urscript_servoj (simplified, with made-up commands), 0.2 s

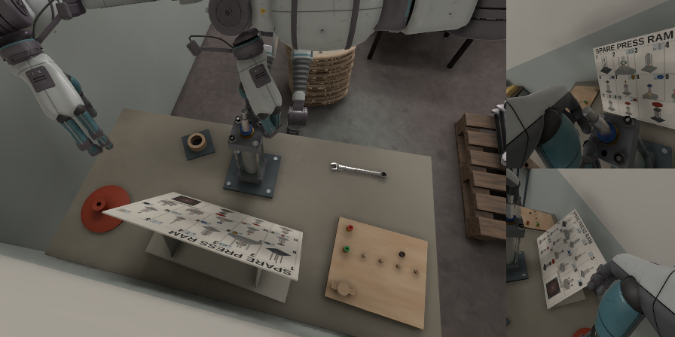R joints 134 69 -71 103 100 -78 -1, 717 -353 305, 0 0 -100, 80 60 0, 87, tips 22 4 153, 34 111 155, 10 111 155. L joints 153 27 -95 120 86 -109 129, 623 11 245, 1 -1 -100, -75 -66 0, 7, tips 24 -38 134, 27 -76 135, 9 -54 92. Torso joints 287. Base. Camera 999 88 789, -42 -13 -90, -16 98 -6
right: servoj([2.3402, 1.2039, -1.2419, 1.7925, 1.7407, -1.3645, -0.0156])
right: rq_move(69)
right: set_thumb([0.022, 0.004, 0.153])
right: set_index([0.034, 0.111, 0.155])
right: set_middle([0.010, 0.111, 0.155])
left: servoj([2.6664, 0.4650, -1.6578, 2.0880, 1.5013, -1.8971, 2.2436])
left: rq_move(241)
left: set_thumb([0.024, -0.038, 0.134])
left: set_index([0.027, -0.076, 0.135])
left: set_middle([0.009, -0.054, 0.092])
set_torso([0.287])
set_base([0.000, 0.000, 0.0000])

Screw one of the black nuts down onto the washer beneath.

right: servoj([2.3423, 1.2019, -1.2418, 1.7954, 1.7388, -1.3660, -0.0107])
right: set_index([0.034, 0.112, 0.155])
right: set_middle([0.010, 0.112, 0.155])
left: servoj([2.6711, 0.4978, -1.6511, 2.1337, 1.5139, -1.9104, 2.2541])
left: rq_move(246)
left: set_thumb([0.024, -0.041, 0.133])
left: set_index([0.027, -0.075, 0.135])
set_base([0.000, 0.000, 0.0003])
